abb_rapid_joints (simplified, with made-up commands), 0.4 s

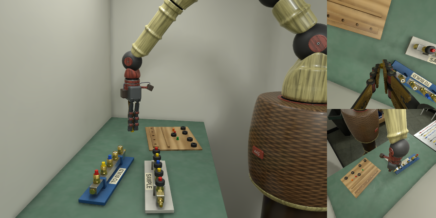R joints 33 40 30 72 -1 38 -42, 587 -357 971, -1 0 -100, -18 98 0, 8. Torso joints 410. Base. Camera 771 769 1333, -27 -93 -24, -96 27 3
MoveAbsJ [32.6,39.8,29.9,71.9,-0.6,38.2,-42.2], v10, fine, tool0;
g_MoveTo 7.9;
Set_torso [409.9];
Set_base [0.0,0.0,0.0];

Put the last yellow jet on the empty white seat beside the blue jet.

MoveAbsJ [23.9,40.5,29.5,71.1,0.1,38.8,-34.2], v300, fine, tool0;
g_MoveTo 5.6;
Set_base [0.0,-0.2,0.0];
